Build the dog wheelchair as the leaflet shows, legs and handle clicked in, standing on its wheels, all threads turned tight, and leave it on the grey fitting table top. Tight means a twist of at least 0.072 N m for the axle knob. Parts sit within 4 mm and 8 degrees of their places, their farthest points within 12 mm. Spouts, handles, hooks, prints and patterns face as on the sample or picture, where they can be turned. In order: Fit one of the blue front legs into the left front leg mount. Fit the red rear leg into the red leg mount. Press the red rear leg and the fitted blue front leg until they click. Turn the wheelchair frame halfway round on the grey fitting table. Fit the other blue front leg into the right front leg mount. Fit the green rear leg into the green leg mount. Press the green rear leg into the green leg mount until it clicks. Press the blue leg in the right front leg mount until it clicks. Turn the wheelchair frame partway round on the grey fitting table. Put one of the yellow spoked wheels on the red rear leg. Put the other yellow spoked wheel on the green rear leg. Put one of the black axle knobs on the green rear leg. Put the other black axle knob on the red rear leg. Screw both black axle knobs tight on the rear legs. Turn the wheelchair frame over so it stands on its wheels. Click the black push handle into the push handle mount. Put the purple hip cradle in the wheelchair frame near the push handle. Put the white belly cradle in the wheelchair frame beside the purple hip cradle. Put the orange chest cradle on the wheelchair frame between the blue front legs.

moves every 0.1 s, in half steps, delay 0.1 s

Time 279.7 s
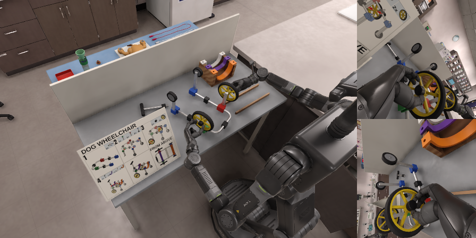C553 R587752497435502424442565550012t514534623i523566626m506556623r490543556l478542551e692735469 L533752433564500576576490436037t515479624i524427626m506428626r490460566l479461559e563758315

hold
Rt508509497
Rt504504499i499494498
Rt499500500i500501500
Rt500499500m500501500
Rt500498500i500501500m500502500
Rt501497500i500501500m500503500
Rt501496500i500502500m500504500
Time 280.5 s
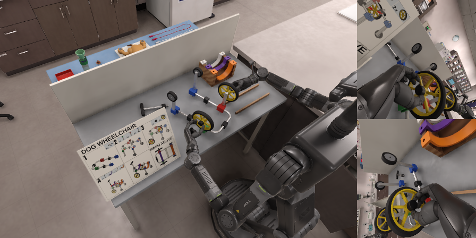C553 R587752497435501424443565550016t513532624i523569626m506557623r490543556l478542551e692735469 L533752433565500576576490436037t515479624i524427626m506428626r490460566l479461559e563758315

Rt501491501i500507500m500514502r500499502l500499501
Rt501491501i500506499m501517502r500498506l501498505
Ri500505499m501517502r500499505l500498504
Rt501497500i500499499m501506501r500499503l501498506
Ri500496500m500499501r500498503
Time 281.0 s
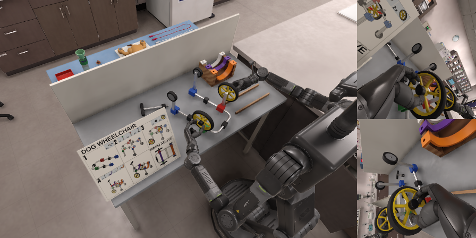C553 R587752497435501424443565550038t514523624i523577625m506574625r490541560l478540554e692735469 L533752432564500576576490436037t515479624i524427626m506428626r490460566l479461559e563758315

Rm500496500r500498504l501499504
Rt500499500m500497500r500499503
Rr500500502
Rr500501501
Rr500501501
Rr500501501
R507496507
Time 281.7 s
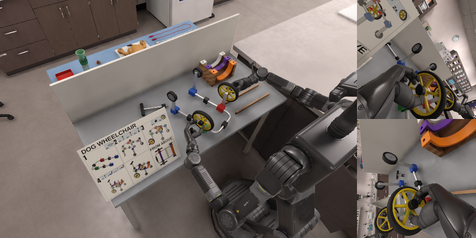C553 R587752497435501424443565550036t515521624i523573625m506573625r490540565l479539559e692735469 L533752433564500576576490436037t515479624i524427626m506428626r490460566l479461559e563758315

R519496517 L500498497
R531496528506500500500 L498498496
R537496534513500498500i500498500 L498498496
R537498525520502496500 L498498493
R532502513529504494500 L497498492
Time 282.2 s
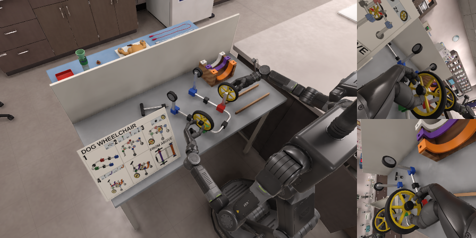C553 R593752503435507424443563554036t515521624i523572625m506573625r490540566l479539559e696732470 L533752432565500576576490436037t515479624i524427626m506428626r490460566l479461559e563758315

R528508501534504493500 L497496492
R528512493535502491500 L495496493
R528514487535502491500 L495498493
R529516483536502493500 L494498492
R527520476536500493500 L495498490
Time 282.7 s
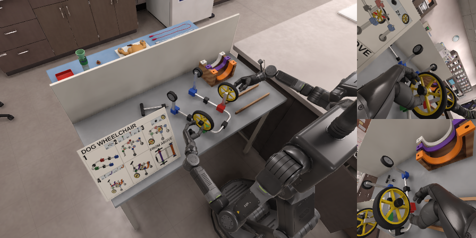C553 R600756504435532431449548571036t515521624i523572625m506573625r490540566l479539559e706731469 L531752430564500576576490436037t515479624i524427626m506428626r490460566l479461559e563757314

R527520470534500493500 L495498490
R524518465534500493500 L494498492
R521518459536498493500 L494498492
R518518454536498493500 L494496492
R513516450535498494500 L492496490
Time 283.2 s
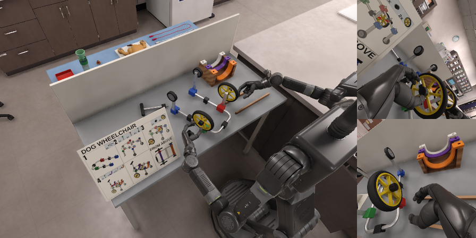C553 R607762496438557446451525583036t515521624i523572625m506573625r490540566l479539559e719730465 L530752428564500576576490436037t515479624i524427626m506428626r490460566l479461559e563757313

R510514447535496494500 L492492490
R506512446535496494500 L494490492
R500508446535496494500 L495486493
R496506445535496494500 L497484494
R492506447535496494500 L497484497501498501500
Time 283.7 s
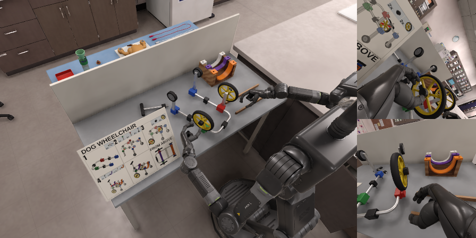C553 R610767482443576468449497586036t515521624i523572625m506573625r490540566l479539559e727734458 L528749426565500576576490436037t515479624i524427626m506428626r490460566l479461559e562756311

R488504451538496494500 L500484500
R484502455537496495500 L501484501500500500500
R480504457537496495500 L500486500
R475504459537494495500 L500486500
R473504462535494497500 L500488500
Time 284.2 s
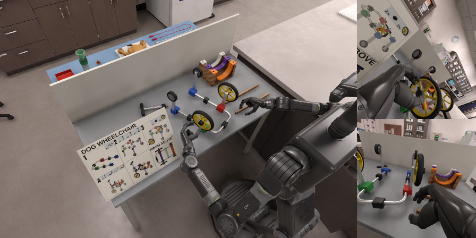C553 R606769471447584491446474580036t515521624i523572625m506573625r490540566l479539559e724743451 L528746426564500577576491436037t515479624i524427626m506428626r490460566l479461559e561755310

R470504465535496497500e470538470 L501488501
R469506466535496497500 L501490501
R466504469537496498500 L500490503
R465506471537496498500 L499492501
R463506472535496497500 L500492500
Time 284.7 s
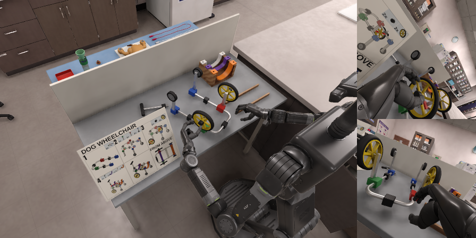C553 R598770462449584517442451565036t515521624i523572625m506573625r490540566l479539559e716753442 L528743426564500577576491436037t515479624i524427626m506428626r490460566l479461559e560754310

R463506472534496498500 L501494501
R469502477527498500500 L501494501
R479502484518498501500
R488500492511500499500e488506495
hold
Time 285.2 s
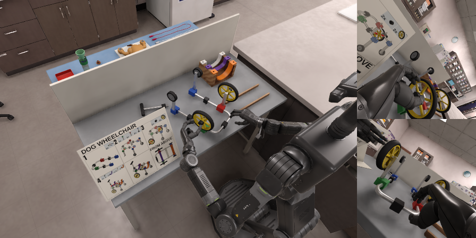C553 R590771456449577538439436548036t515521624i523572625m506573625r490540566l479539559e708760433 L528742425564500577577491436037t515479624i524427626m506428626r490460566l479461559e559753309

hold
R501500501
hold
R501500501
R502502504 L500498503
hold
R502502504 L500500503
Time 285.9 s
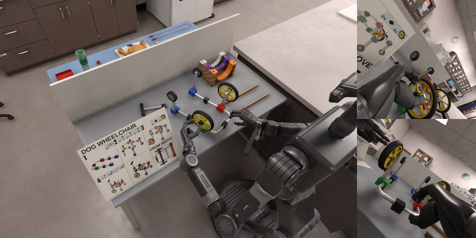C553 R589771456449576540440435547036t515521624i523572625m506573625r490540566l479539559e707761433 L528742425564500577576491436037t515479624i524427626m506428626r490460566l479461559e559753309

hold
hold
R495508509
R487520515
R480530519
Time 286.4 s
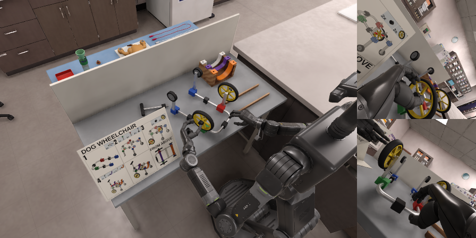C553 R589772456449576540440436547036t515521624i523572625m506573625r490540566l479539559e707761433 L528742426564500577576491436037t515479624i524427626m506428626r490460566l479461559e559753310

R478536521
R480532519
R484524515
R486520512
R491518510
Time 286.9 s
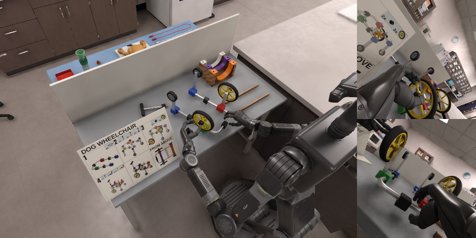C553 R583780461449576540439436547036t515521624i523572625m506573625r490540566l479539559e702762432 L527742426564500577576491436037t515479624i524427626m506428626r490460566l479461559e559753310

hold
R500502503 L503498503
hold
hold
Rt500502500i500497500m500497500 L501498501
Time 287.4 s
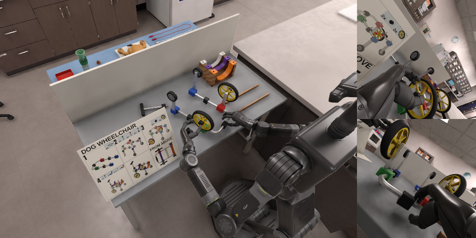C553 R581783462449576540440435547036t515521624i523572625m506573625r490540566l479539559e700762432 L528742426564500577576491436037t515479624i524427626m506428626r490460566l479461559e559753310

Rt500505500i500495500m500495500
Rm500495500
Rt500504500i500495500m500495500
Rt500504500i500495500m500495500
Rt500504500i500495500m500495500
Rt500504500i500495500m500495500
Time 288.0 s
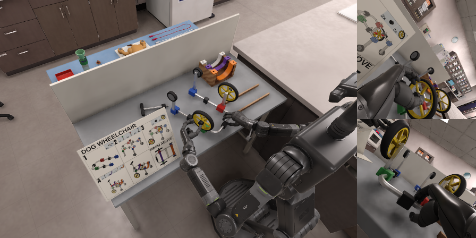C553 R581783462449576540440435547024t515527624i523565625m506566625r490540566l479539559e700762432 L528742426564500577576491436037t515479624i524427626m506428626r490460566l479461559e559753310

Rt500504500i500495500m500495500
Rt500504500i500495500m500495500
Rt500504500i500495500m500495500
Rt500504500i500495500m500495500
Rt500504500i500494500m500495500
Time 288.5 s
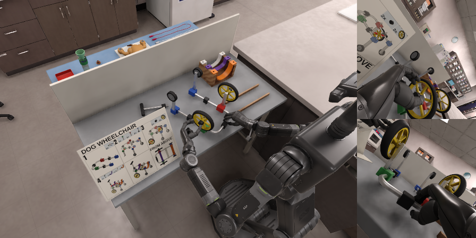C553 R582783462449576540440435547009t515533624i523557626m506557625r490540566l479539559e700762432 L528742426564500577576491436037t515479624i524427626m506428626r490460566l479461559e559753310

Rt500504500i500494500m500495500
Rt500505500i500497500m500495500
R501500501499498499500t500505500i500499499m500497500
Rt500501499i499495498m500499499
Rt501513495i498489496m499495496r500500499l500501499
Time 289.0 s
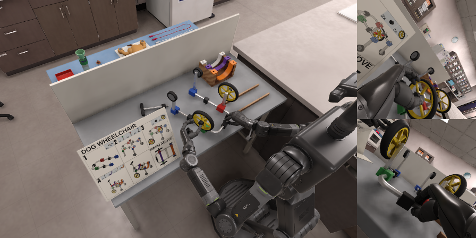C553 R581783462449577539439436547000t515538625i524554626m506551626r490540566l479539559e700762432 L527742426564500577576491436037t515479624i524427626m506428626r490460566l479461559e559753310

Rt503524489i496484494m499489493r500500497l500500497
Rt504532483i494481491m498486491l501500497
Ri494482492m498488493r500500497l501500497
Rr500500497l501501497
R500494500
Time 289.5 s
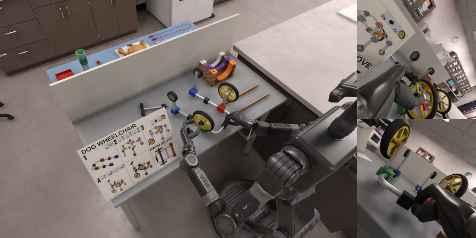C553 R582783462449577539439436547000t516541623i525550625m507545622r490540563l479539556e701762432 L527742426564500577576491436037t515479624i524427626m506428626r490460566l479461559e559753310

R500492500501500501500t502529485r500500497l500500498
Rr500500497l500500498
hold
hold
R503480500r500501498l500501499
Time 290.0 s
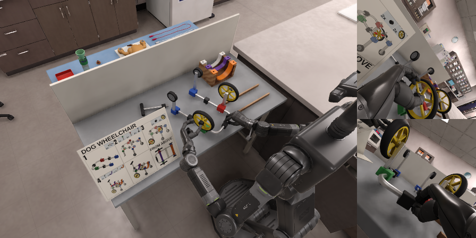C553 R581783462449577539439436547000t517542623i525551626m506543621r490540559l479540553e700762432 L528742426564500577576491436037t515479624i524427626m506428626r490460566l479461559e559753310

R504460498499498499500e503488527
R506442497
R510430495498498496500r499501499l500501499
R514426491498496496500
R518428489
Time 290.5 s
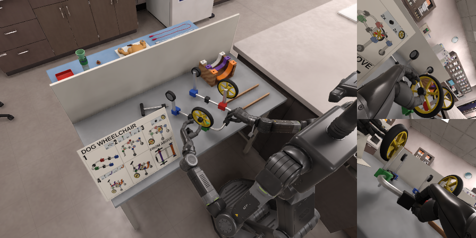C553 R582772461450578538438437547000t517542623i525551626m506543621r490541557l478541552e701760437 L527742426564500577576491436037t515479624i524427626m506428626r490460566l479461559e559753310

R519432488499496499500i493482492m499493496r500502499e504482531
R521430486497496497500e500482533
R522432485498496496500e497484530
R523432483e496486526
R523430483500496497500i492480490e490484526
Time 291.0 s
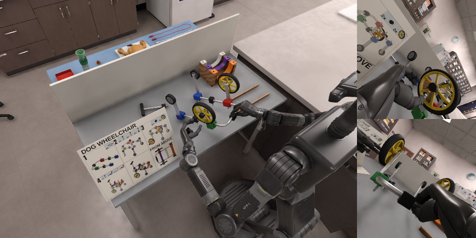C553 R587754458451580535435440546000t517543622i526551626m505541620r490543556l478542551e701756445 L527742426564500577576491436037t515479624i524427626m506428626r490460566l479461559e559753310

R521430486497496497500e484484529
R518430489497496497500t502526487e475482531
R511430494498496496500e468480533
R500430503498496496500e454474536
R486432512497496497500t502525487i495481491m499494495e447470538
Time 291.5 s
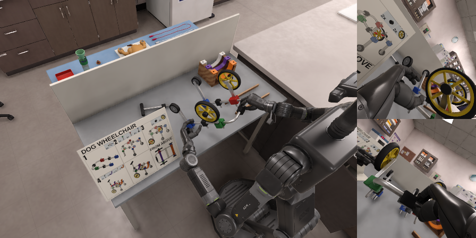C553 R591736454452582532432442545000t516544622i523550626m505541620r490543556l478542551e695752452 L528742426564500577576491436037t515479624i524427626m506428626r490460566l479461559e559753310

R474440522497496497500e444468538
R465446530497496497500t501524488e445466534
R459456536m499495497e449466529
R455462538499498499500
R452468540500498497500
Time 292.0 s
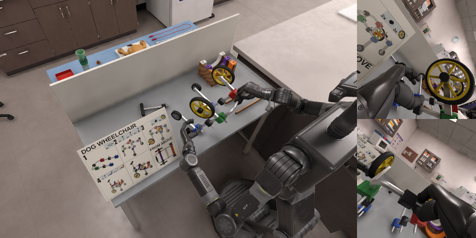C553 R584722460454584529429445545000t516545622i524551626m505541620r490543556l478542551e681743461 L527742426564500577576491436037t515479624i524427626m506428626r490460566l479461559e559753310

R452472540500498497500
R451476542499496499500
R451480542
R453484543499498499500t500523488
R455488540
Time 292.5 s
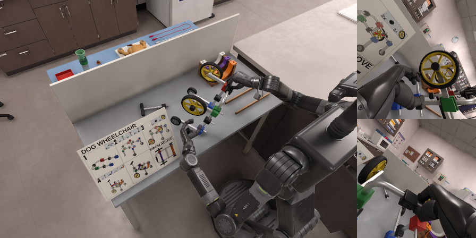C553 R569715471455585527427448543000t516545622i524550626m506542620r490543556l478542551e670735466 L527742426564500577577491436037t515479624i524427626m506428626r490460566l479461559e559753309

R461492534499498499500
R467494530
R473496527
R474496522
R477494520500498500500
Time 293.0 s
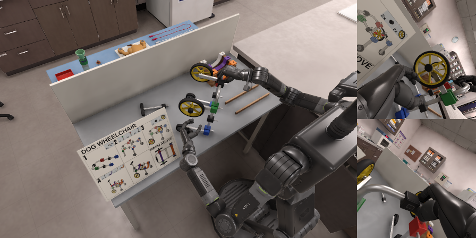C553 R558714480456586525425450543000t516545622i524550625m506541620r490543556l478542551e661729467 L527742426564500577576491436037t515479624i524427626m506428626r490460566l479461559e559753309

R481494515t499523488
R492494509m499494496
R500492503
hold
hold
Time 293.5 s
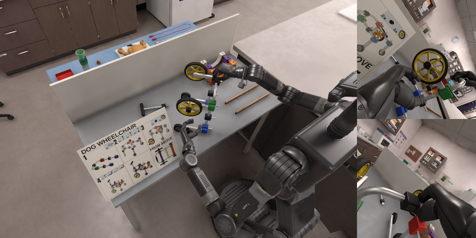C553 R554714483456587524424450542000t516545622i523549625m505541620r490543556l478542551e659728467 L527742426564500577576491436037t515479624i524427626m506428626r490460566l479461559e559753309

R504494498m499494496
Rt499523489
R506494497m499493496
hold
Rm499493495
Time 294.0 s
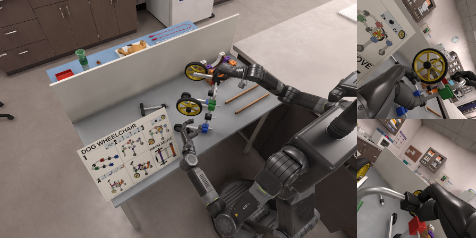C553 R554714483456586525425450542000t516545622i524550625m505541620r490543556l478542551e659728467 L527742426564500577576491436037t515479624i524427626m506428626r490460566l479461559e559753309

Rm499492495
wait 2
R504496498t499512495i497491496m500496497 Lt500504500i499495500m500495500
Rt500501500i500500501m500500499 Lt500510500i499490500m500489500
Rt500499500i500501500m500501500 Lt500514500i500486500m500486500
Rt500498500i500501500m500502500
Rt499498499i499501499m500503500
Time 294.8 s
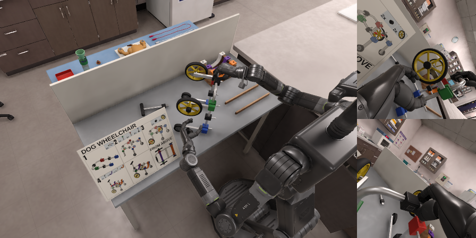C553 R554714483456586525425450542000t516544623i524552626m505542620r490543556l478542551e659728467 L527742426564500577576491436054t515487625i524418626m506418626r490460566l479461559e559753309

Rt499497500i499502500m500504501
Rt499488501i501512501m501517503r500498504l500500502
Rt498478502i501514500m502528505r500499503l500499503
Rt498473502i500519500m501529505r500498507l501497504
Rt499478501i500517499m501523502r500500504l501498505
